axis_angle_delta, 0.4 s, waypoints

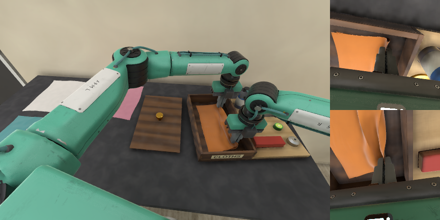R 511 -113 39, 0 1 -100, 37 -93 -1, 2. L 688 -42 37, 1 0 -100, 37 -93 0, 2. Base. Head 20 46. Camera 132 26 520, 65 24 -72, 34 -94 0

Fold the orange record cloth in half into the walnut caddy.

right position: 0.1 -0.3 -0.3; rotation: -0.97 0.01 0.25 0.1; gripper: 0.2
left position: 0.2 -0.2 -0.4; rotation: -0.39 -0.64 0.66 0.1; gripper: 0.0
base: 0.0 0.0 0.0
